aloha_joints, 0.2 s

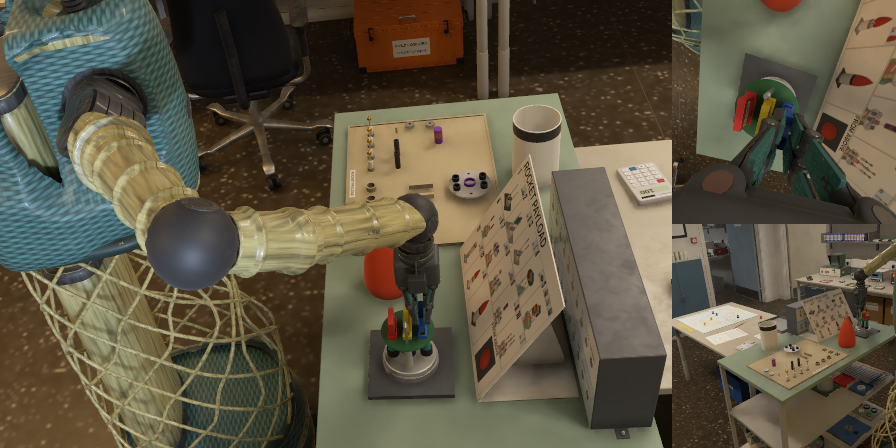R joints 131 67 22 119 -90 -58 -35, 575 -446 171, -1 0 -100, 98 -21 0, 9. Torso joints 796. Base. Camera 419 -1478 1349, 2 74 -67, 98 -14 -13
[2.291, 1.163, 0.380, 2.078, -1.570, -1.004, -0.611, 0.08, 0.796, 0.000, 0.000, 0.000]

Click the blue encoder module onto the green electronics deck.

[2.281, 1.159, 0.379, 2.076, -1.574, -0.994, -0.601, 0.00, 0.796, 0.000, 0.000, 0.000]
